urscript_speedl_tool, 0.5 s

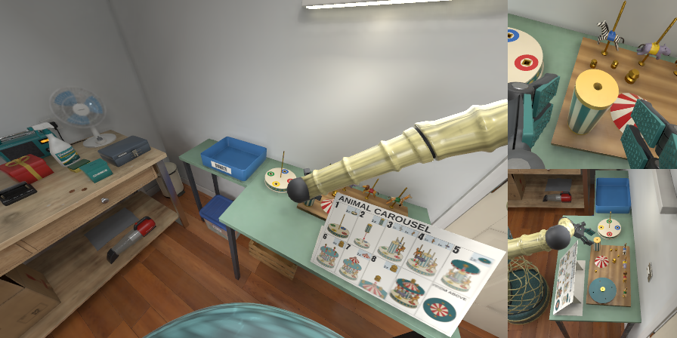R 259 558 553, 45 63 63, 82 0 -58, 78. Camera 711, 0 62 78, 100 0 0

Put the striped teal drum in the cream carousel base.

speedl(in_tool([-0.011, 0.002, 0.092, -0.01, 0.01, -0.01]), a=5)
rq_move(78)
